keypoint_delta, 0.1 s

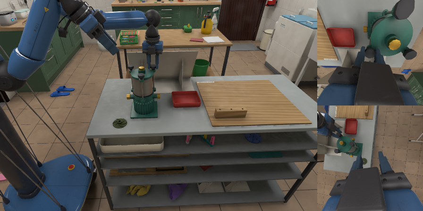R -161 232 656, 54 82 17, 30 0 -95, 49. L -32 422 912, 0 100 0, -99 0 12, 30. Base. Camera 682, -1 59 80, 100 1 0

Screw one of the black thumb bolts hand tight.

R500500500 L500499501533501505467500494 B500500500
